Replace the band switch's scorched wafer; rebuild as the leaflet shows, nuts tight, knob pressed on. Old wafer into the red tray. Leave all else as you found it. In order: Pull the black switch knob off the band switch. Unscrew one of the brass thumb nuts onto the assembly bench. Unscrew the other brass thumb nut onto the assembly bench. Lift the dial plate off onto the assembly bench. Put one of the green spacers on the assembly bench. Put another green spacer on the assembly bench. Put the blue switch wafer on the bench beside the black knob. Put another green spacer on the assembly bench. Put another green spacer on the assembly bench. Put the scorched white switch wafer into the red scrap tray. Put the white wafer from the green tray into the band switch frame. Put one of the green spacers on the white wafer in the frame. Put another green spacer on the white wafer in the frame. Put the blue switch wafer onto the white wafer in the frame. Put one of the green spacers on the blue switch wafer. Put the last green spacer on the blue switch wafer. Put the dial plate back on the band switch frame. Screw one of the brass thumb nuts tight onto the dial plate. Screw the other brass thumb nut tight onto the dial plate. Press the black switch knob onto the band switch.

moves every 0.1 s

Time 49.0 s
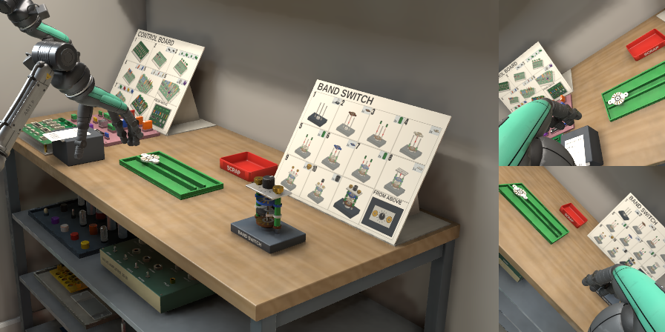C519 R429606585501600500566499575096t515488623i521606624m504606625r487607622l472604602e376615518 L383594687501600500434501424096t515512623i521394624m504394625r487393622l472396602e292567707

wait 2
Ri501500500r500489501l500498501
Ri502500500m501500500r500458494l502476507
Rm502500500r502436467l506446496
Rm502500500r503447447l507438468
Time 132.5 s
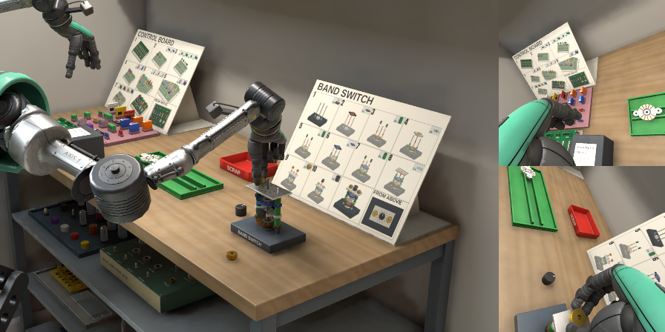C519 R506632612500600499519501598017t518532624i524563625m506565625r491540561l479539554e444612542 L395594702500600501461501408096t515512623i521394624m504394625r487393622l472396602e302567693

R499499501500559500500t500498500i500503500m500503500
R499499502500559500500t500498500m500502500
R499500502500559500500t498500501i500501501m501499501r499500505l500500505
R500500501500559499500t498503501i500497501m501496501e504491501
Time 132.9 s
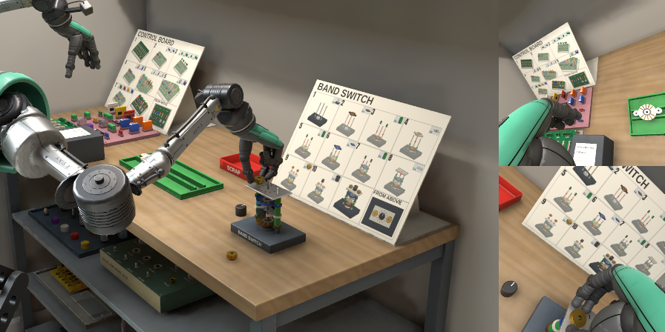C519 R506632613500600500586500551021t517530624i524565625m506566625r490540563l479539557e438615536 L394594702500600501461501408096t515512623i521394624m504394625r487393622l472396602e302567693

R501500501500558499500t498503500
R501499501500539499500i499499500m500499500r500501502
R500500500500514500500t501509497i499497499m499496498r500501499l500500499
R500500499499482501500t501516495i499494498m499493497r500500497l501500497e494503494
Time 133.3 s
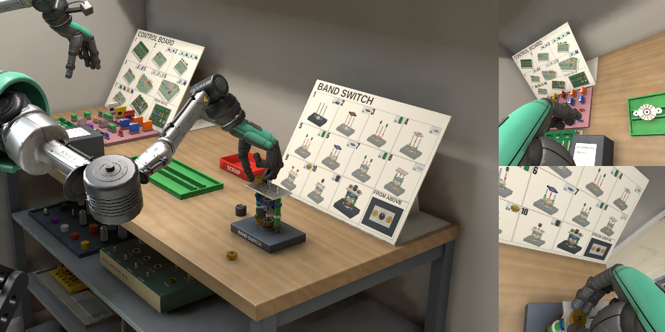C519 R506632613501600500600499509016t515532624i523563625m506564626r490540566l478539559e442611539 L395594702500600501461501408096t515512623i521394624m504394625r487393622l472396602e302567693

R499500499499457501500t501516495i499493498r500500497
R500500498500444501500t501516495m500493497r500500497
R501500498501441500500t500516494i499493497m500492496r500500497l501501498
R501499499501440500500l501501498
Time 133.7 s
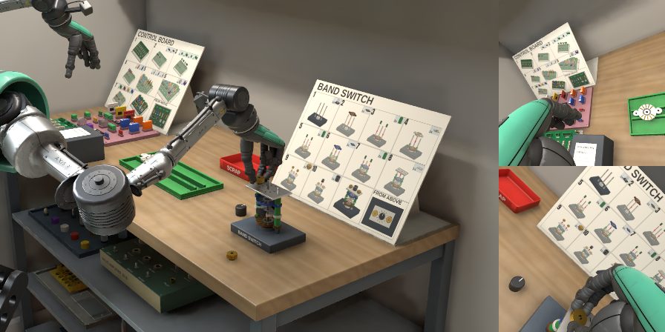C519 R506632613500600499570501571013t517534624i523561625m506563625r490540562l479539556e438615537 L394594702500600501461501408096t515512623i521394624m504394625r487393622l472396602e302567693

R501500499501440500500m500492497r500500497l500500498e515490513
R502499499501439500500r500501497l500500498
R502499499501441500500
R501499500501459500500t499516495r500501497l500501498
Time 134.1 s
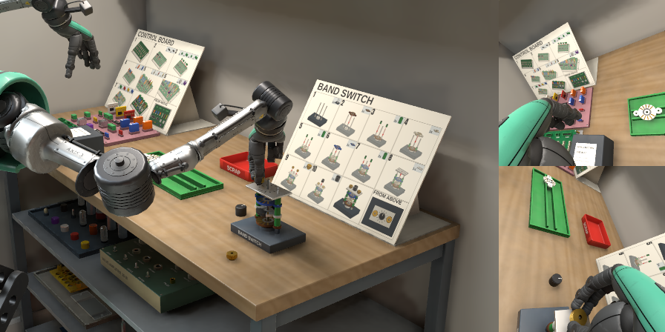C519 R506632612501600499493501600013t517534624i524561624m506563625r490541559l479540553e446610544 L394594702500600501461501408096t515512623i521394624m504394625r487393622l472396602e302567693

R501499501501482501500
hold
R501499500500499500500t498516494m500493497r500501499l500501499
hold
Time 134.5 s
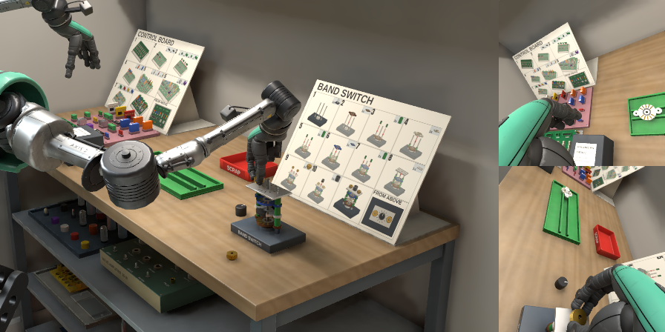C519 R506632612500600500477501597013t517534624i524561624m506563625r490542557l478541552e448607547 L394594702500600501461501408096t515512623i521394624m504394625r487393622l472396602e302567693

Rt498514495i499494498m500494497
R500499501501501500500t499506498i499498499m500497499
R500499500501505500500t500499500i500501500m499500500r500499500l500499501
R500499500500522500500t500499500m500501500
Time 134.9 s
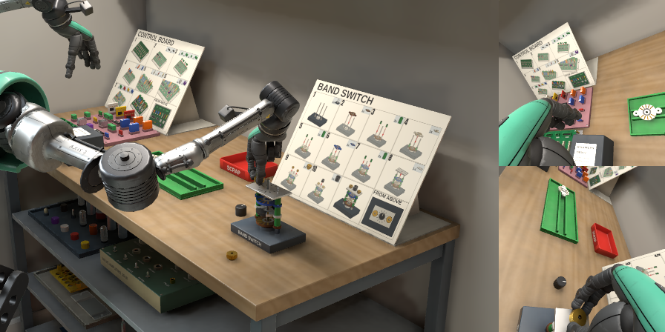C519 R506632612500600500483500599015t517533624i524562624m506564625r490541557l478541552e448608546 L395594702500600501461501408096t515512623i521394624m504394625r487393622l472396602e302567693

R500500501499543500500t500499500i500502500m500502500e481516478
R499500501500556500500t500498500i500502500m500502500
R498499501500559500500t500497500i500503500m500503500
R498498501501559500500i500503500m500501500
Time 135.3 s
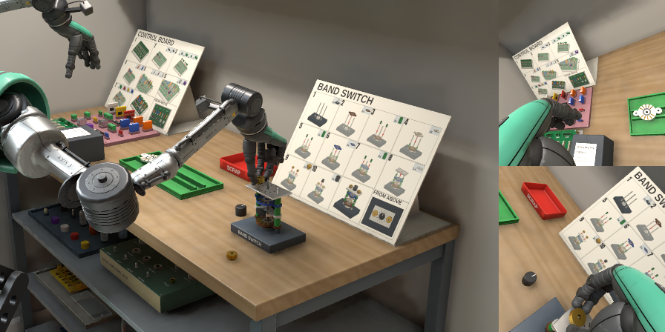C519 R506632612500600499549501587020t516530624i524565625m506566625r490541557l478541552e440614538 L394594702500600501461501408096t515512623i521394624m504394625r487393622l472396602e302567693

R499500501500559500500t499501500i500501501m500499500r500499508l501499507
R500500501500560500500t499504500i500498501m500496500r500499509e506489503
R501500502500558500500m500496500l501499506e515488513
R501500501500539499500i500495500m500495500
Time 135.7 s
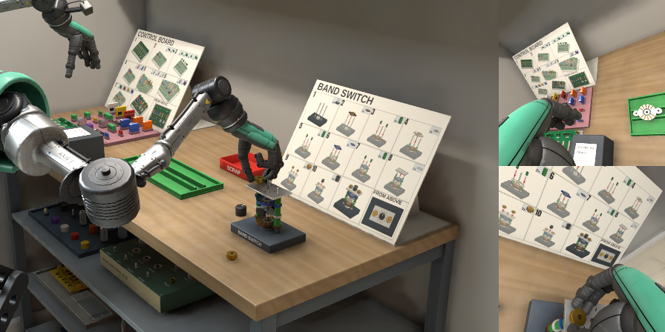C519 R506632613500600501599500514017t515532624i524564626m506564625r490540565l479539559e440612538 L394594702500600501461501408096t515512623i521394624m504394625r487393622l472396602e302567693

R500500500499513499500t500504499i499498499m500498499
R500500499499482501500t501511497i499496499m500496498r500501498l500500498
R499500499499457501500t502518494i499494498m499493497r500500497
R500500498500444501500t501516494i499493498m499493497l501500497
